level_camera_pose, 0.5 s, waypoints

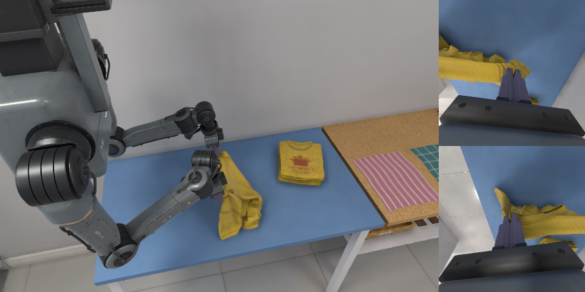R -39 898 689, 16 98 7, -29 -2 96, 3. L -45 899 921, 17 99 -1, -2 1 100, 4. Base. Camera 1895, -3 68 73, 100 4 0
R490724422516598507471498596003 L489725480517599499498501600004 B500500500

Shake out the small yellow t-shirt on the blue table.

R491711421516599505472500596000 L489711481517599501498500600001
